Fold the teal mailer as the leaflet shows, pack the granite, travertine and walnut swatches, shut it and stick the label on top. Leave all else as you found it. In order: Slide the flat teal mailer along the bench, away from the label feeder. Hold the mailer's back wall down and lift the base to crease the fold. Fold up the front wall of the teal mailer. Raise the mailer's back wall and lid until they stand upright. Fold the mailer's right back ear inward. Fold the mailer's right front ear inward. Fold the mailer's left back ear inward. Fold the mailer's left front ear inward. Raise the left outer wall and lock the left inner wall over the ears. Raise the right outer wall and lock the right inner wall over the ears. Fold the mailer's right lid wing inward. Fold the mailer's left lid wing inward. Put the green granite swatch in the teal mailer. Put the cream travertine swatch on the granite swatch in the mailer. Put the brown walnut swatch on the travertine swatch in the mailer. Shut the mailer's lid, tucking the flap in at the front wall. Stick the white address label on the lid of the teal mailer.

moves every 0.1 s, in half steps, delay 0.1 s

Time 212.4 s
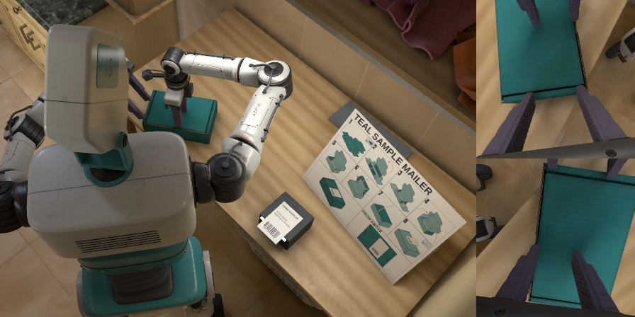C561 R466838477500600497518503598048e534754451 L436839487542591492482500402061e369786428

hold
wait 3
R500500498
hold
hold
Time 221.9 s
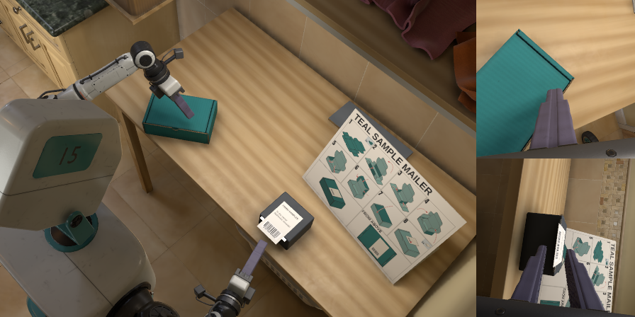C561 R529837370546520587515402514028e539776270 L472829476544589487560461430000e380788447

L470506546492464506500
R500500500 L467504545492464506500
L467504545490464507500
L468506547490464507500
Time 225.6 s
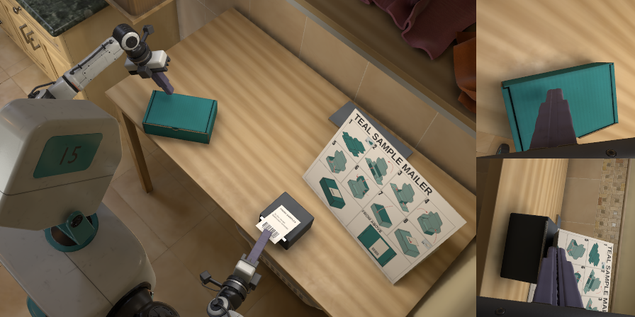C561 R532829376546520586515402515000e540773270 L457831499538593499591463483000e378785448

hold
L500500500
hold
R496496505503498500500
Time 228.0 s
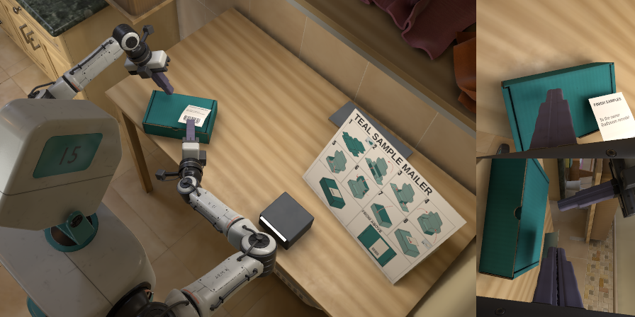C561 R472825470491523597505403523000e519781348 L457831499538593499591463483000e378785448

R468506550
R492504516
hold
hold
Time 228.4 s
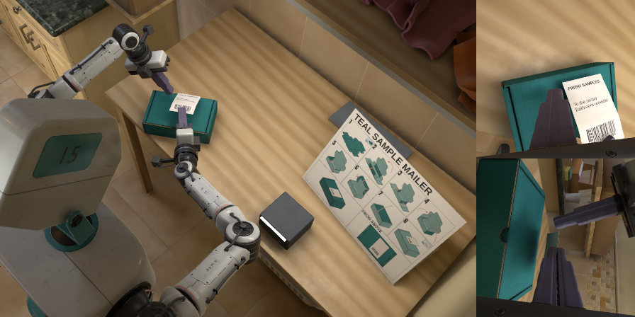C561 R467825476487523596505403524000e513781352 L457831498538593499591463483000e378785448

hold
hold
hold
hold
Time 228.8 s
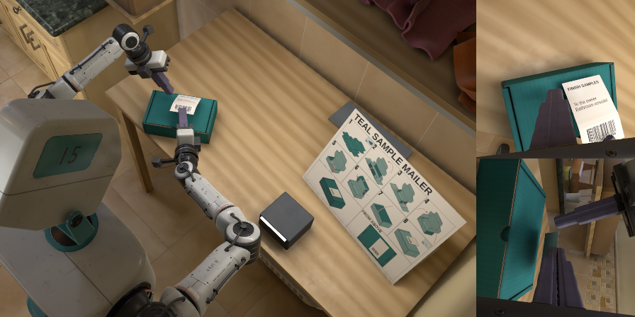C561 R468825476487523596505403524000e513781352 L457831499538593499591463483000e378785448

R501500502
hold
hold
hold
R496518495
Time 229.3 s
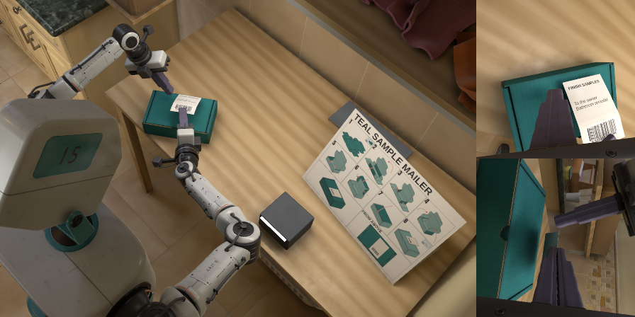C561 R468825476487523596505403524000e513781352 L457831499538593499591463483000e378785448

R492532493
R495534494
R498526497 L504500499
R500522497 L522506496
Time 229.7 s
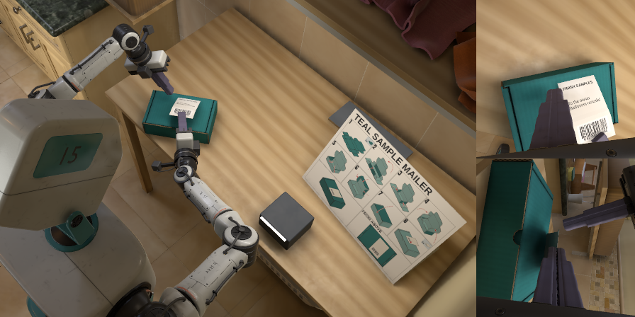C561 R467831475487523596505403524000e511787351 L457831499538593499591463483000e378785448

R500518497 L542512493
R502518496 L552514493
R499518496 L554512492502498499500
R498518494 L551512491
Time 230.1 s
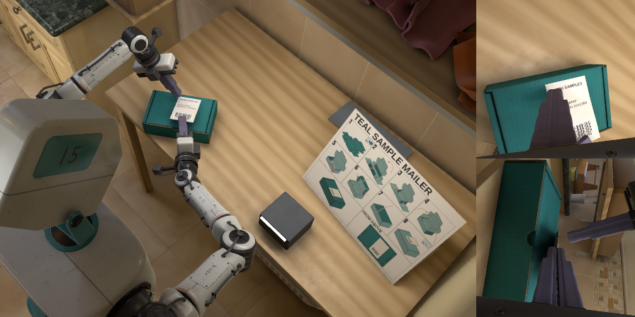C561 R467835475487523596505403524000e510790349 L466833497538593499591463483000e387785448

R499512496 L547514492
R500508497 L532520496
L512528499
R500500500 L500526500
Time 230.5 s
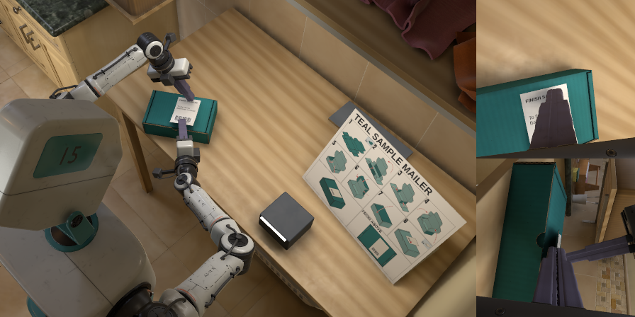C561 R466838474487523596505403524000e509792349 L474837496538592500591462483000e392786447

L500520500
L500512500
hold
L500510500
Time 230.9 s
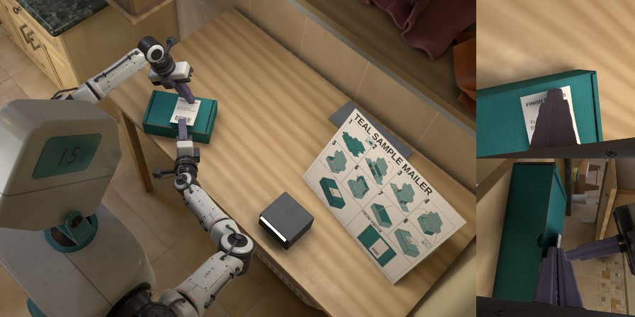C561 R466837474487523596505403524000e509792349 L474840496539592500591462483000e392787446

hold
R500500500500500500514
hold
R501498502
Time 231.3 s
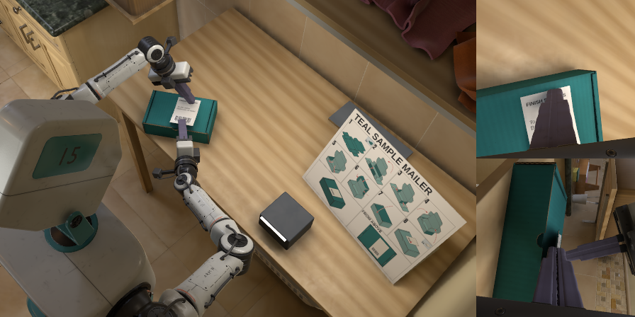C561 R466837474487523596505403524000e509792349 L474840496539592500591462483000e392787446

R501496502
R500494500
hold
R500500497
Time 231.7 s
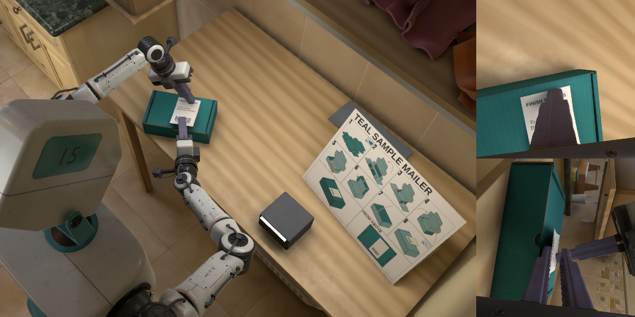C561 R466836474487523596504403524014e509791349 L474840496538592500591462483000e392787446

R505500486
R508498474e525490486
R520492457e543484475
R537484449 L500508500
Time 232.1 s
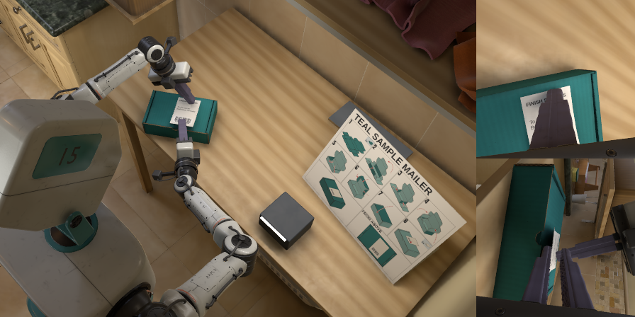C561 R467836469487523596504403524014e515789346 L474840496538592500591462483000e392787446

R561482458 L500496500
R578478473 L500484493
R585478480 L493482468
R587478482e542480456 L489490446e455516497
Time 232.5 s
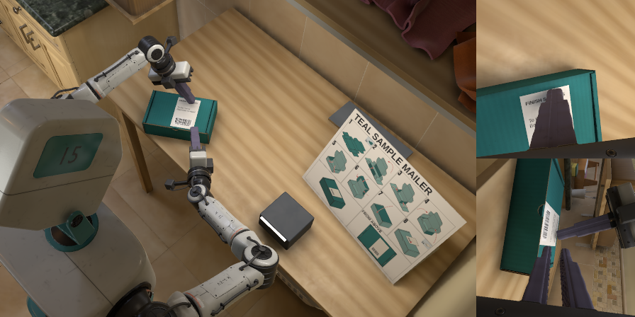C561 R482832461487523596505403524014e527785336 L474838494538592500591462483000e390788446

R588478481 L490506457
R585478480 L497518482
R585480480 L499520496
R581482481 L500512500
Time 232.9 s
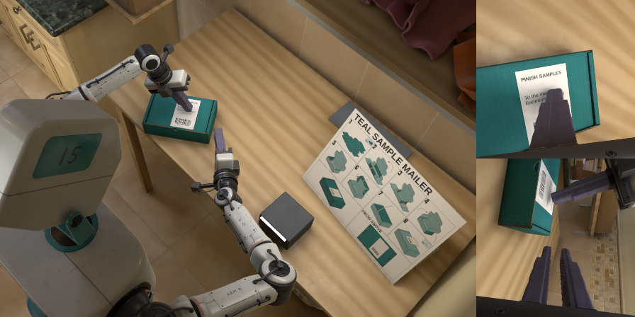C561 R500827457487523596505403524014e534783325 L472839487538592500591462483000e385790445

R552488488 L499494498
R518498497 L498482491
L495480466
L488490444
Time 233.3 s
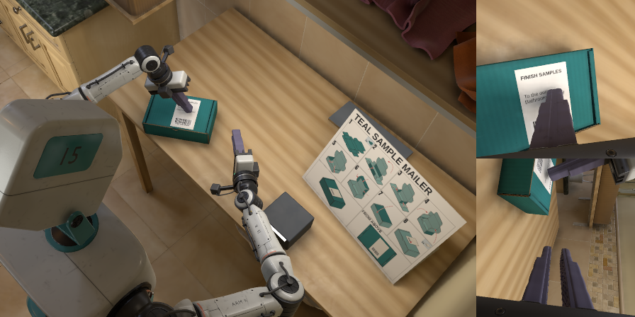C561 R510825455487523596505403524014e535783322 L472838486538592500591462483000e384790445

L490506454
L495518481
L500520497
L500514500
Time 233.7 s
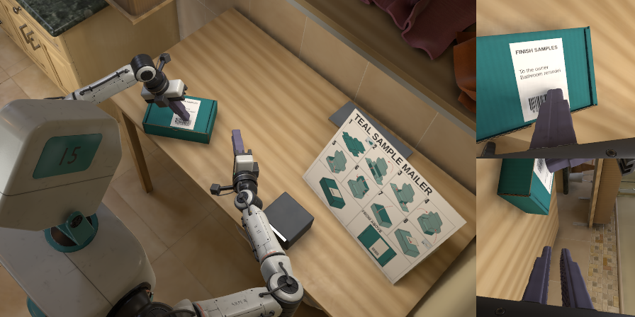C561 R509825455487523596505403524014e535784322 L470839478538592501591462483000e379793444

L500494497
L500476500
L501478502
L500492500
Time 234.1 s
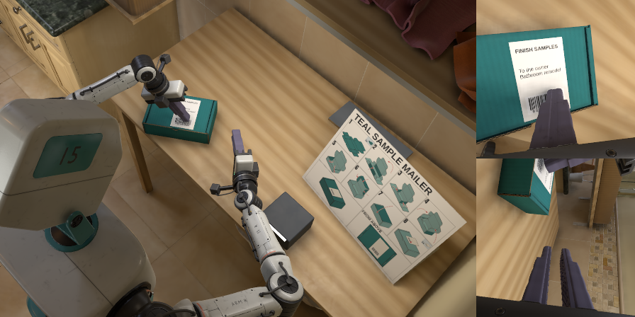C561 R509825455487523596505403524014e535784322 L470837478538592500591462483000e380792444

hold
hold
R504494499500500500540 L488468501500500500540
R509490498500500500540 L471440505500500500540
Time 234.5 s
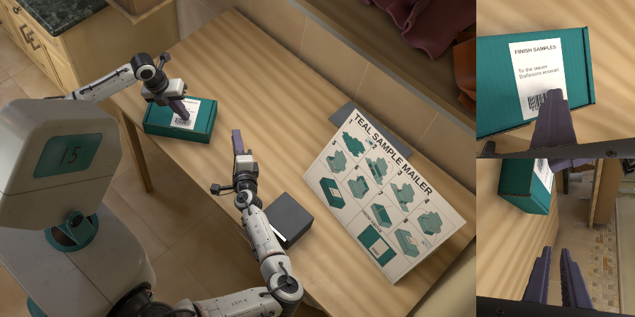C561 R510825455487523596505403524014e536783321 L469835478538592500591462483000e379791445

R510488497500500500540 L445442507500500500540
R512488499500500500540 L423462508500500500540
R512488499500500500540 L412468509500500500540
R512488499500500500529 L410468511498500501530
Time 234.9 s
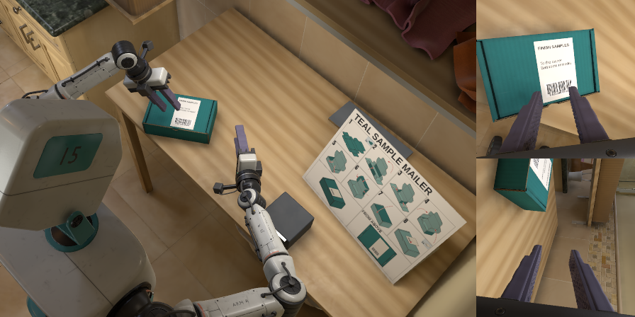C561 R512822455487523596504403524052e536782321 L457825479539592501591462483049e370788445

R510488497 L410468511
R510488497 L417472510
L449482506
R503498500 L483494501500502500500
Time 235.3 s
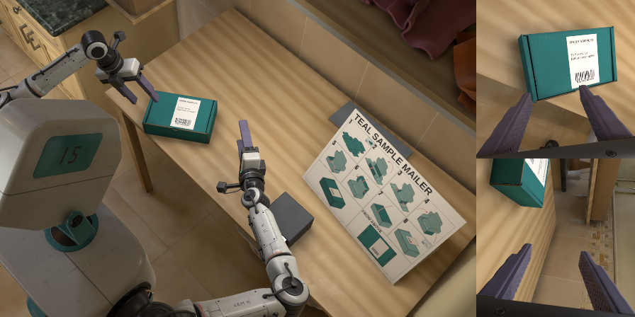C561 R514820454487523596504403524070e538780320 L439818481538592501591462484069e354782444

hold
hold
hold
hold
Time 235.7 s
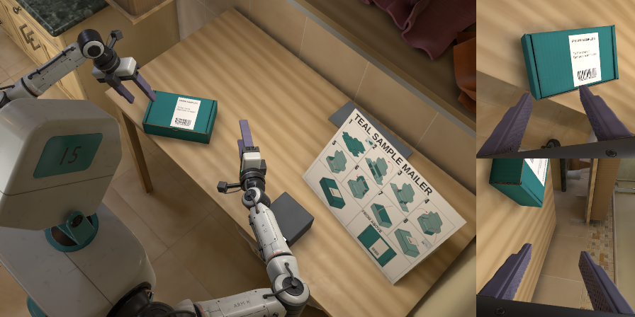C561 R514820454487523596504403524070e538780320 L438818481538592500591462483069e352781443

hold
hold
hold
hold
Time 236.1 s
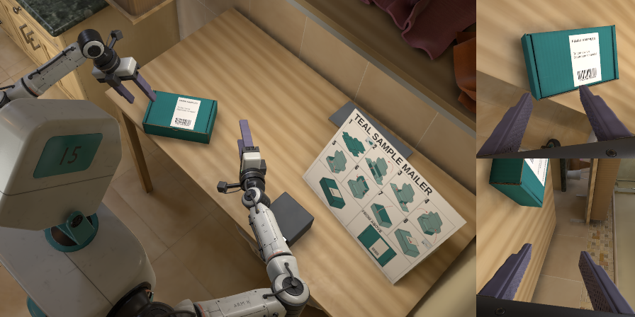C561 R514820454487523596505403524070e538780320 L438818481538592500591462483069e352781443

hold
hold
hold
hold
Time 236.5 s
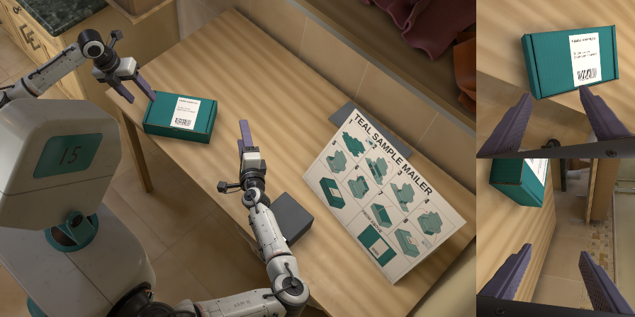C561 R514820454487523596505403524070e538780320 L438818481538592500591462483069e352781443

done
